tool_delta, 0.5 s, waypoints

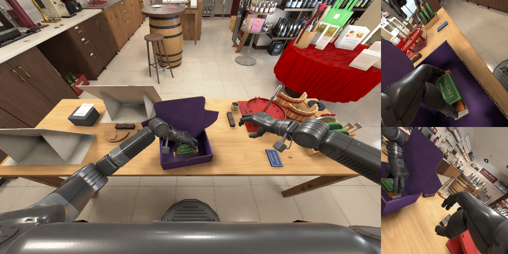R 256 463 351, -20 94 28, -53 -34 77, 51, tips 15 14 124, 24 80 126, 6 80 125, -10 40 66, -21 39 60. L -31 621 341, 0 100 0, -98 0 -18, 96, tips 16 11 123, 24 -105 125, 7 -106 125, -10 -41 63, -21 -40 57. Base. Head 0 52. Camera 1464, 0 78 62, 100 0 0

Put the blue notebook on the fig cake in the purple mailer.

R500500500500500500501t500499500i500500500m500500500r500500500l500500500 L501500490500500500499t500500500i500499500m500499500r500501502l500500503 B500500500
